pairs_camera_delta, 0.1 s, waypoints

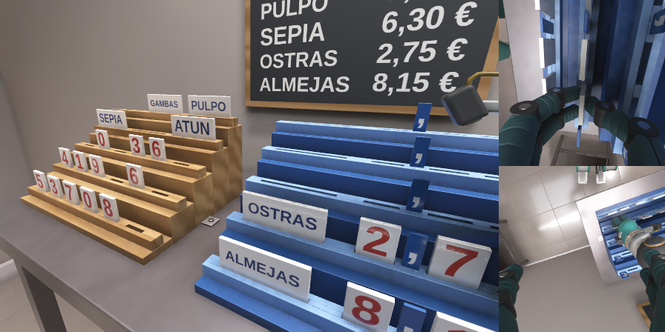R 307 -199 -21, 0 95 32, -71 -23 67, 126, tips 0 -75 146, 12 74 147, -12 74 147. L 216 78 177, -5 97 24, 48 -19 86, 1, tips 0 10 144, 12 -8 147, -12 -8 146. Base. Head 45 19. Camera 221, 0 -95 -32

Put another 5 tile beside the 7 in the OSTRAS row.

R: position x=+0 y=+0 z=+1 rotation rx=-0.1 ry=+0.1 rz=-0.1 | L: position x=+0 y=+1 z=+1 grip=+1 thumb thumb_x=+0 thumb_y=+1 thumb_z=+0 index index_x=+0 index_y=-1 index_z=+0 middle middle_x=+0 middle_y=-1 middle_z=+0 | base forward=+0 left=+0 turn_left=+0.0
